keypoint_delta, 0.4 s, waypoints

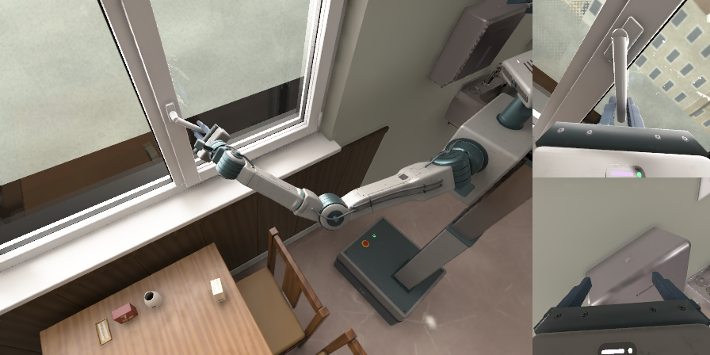R 1002 519 1228, -31 43 85, 92 35 16, 110. L -217 700 720, -58 6 81, 64 -57 51, 19. Camera 2074, 1 80 59, 100 -2 0

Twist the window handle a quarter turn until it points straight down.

R499500500 L457526485481510486500475501
